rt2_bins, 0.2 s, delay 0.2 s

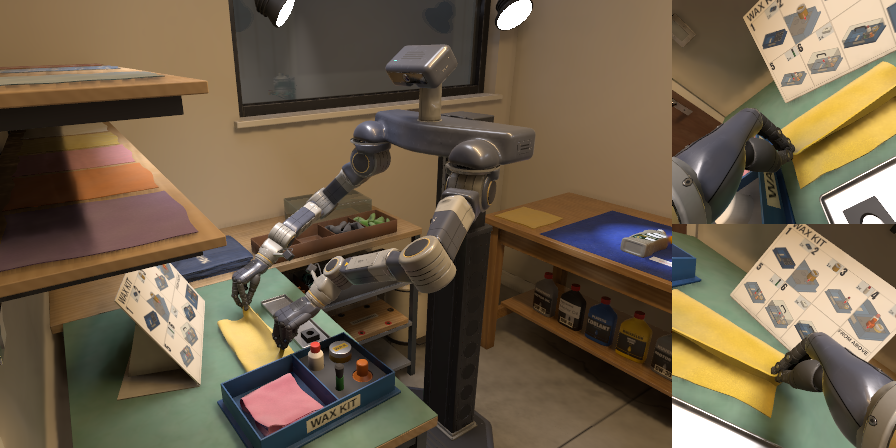R 543 -217 856, 23 13 -96, 97 1 23, 0, tips 16 44 125, 27 48 125, 5 49 126, -10 43 56, -22 41 51. L 536 26 859, 22 -10 -97, -97 6 -23, 0, tips 15 -41 125, 22 -48 125, 7 -47 126, -10 -43 56, -22 -42 51. Base. Camera 955 988 1576, -49 -80 -35, -85 53 -3

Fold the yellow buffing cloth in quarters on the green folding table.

0 126 128 119 128 127 128 255 128 128 128 128 128 128 128 128 128 128 128 128 128 128 128 126 129 118 128 128 128 255 128 128 128 128 128 128 128 128 128 128 128 128 128 128 128 128 128 128
